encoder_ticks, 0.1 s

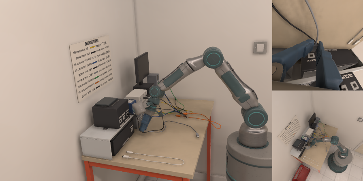R joints -15 28 100 27 31 -8, 639 226 873, 31 33 -89, -11 95 31, 12. Torso joints 31. Base. Camera -43 1478 1594, 46 -83 -31, -88 -46 -8
1875,2371,3181,2352,2404,1952,12,31,0,0,2048

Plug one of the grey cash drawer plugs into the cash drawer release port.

1874,2373,3181,2349,2400,1953,6,32,0,0,2048
